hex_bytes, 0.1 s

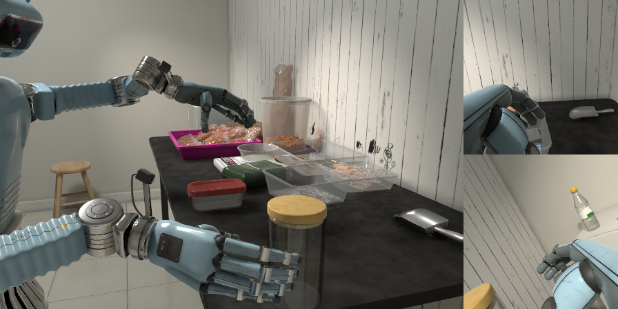R 38 270 511, 76 34 55, 61 -9 -79, 108, tips 16 23 126, 25 155 127, 7 155 127, -11 156 122, -28 156 103. L -10 141 953, 31 82 -49, -89 7 -45, 108, tips 16 -23 126, 25 -155 127, 6 -155 127, -11 -156 122, -28 -156 103. Camera 406, 0 23 97, 100 1 0

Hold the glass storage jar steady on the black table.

7E27B988682E8047F00008008008008008008008008008008008008008008008007FE8007FF8008007FF000800800800800800800800800800800800800800800800
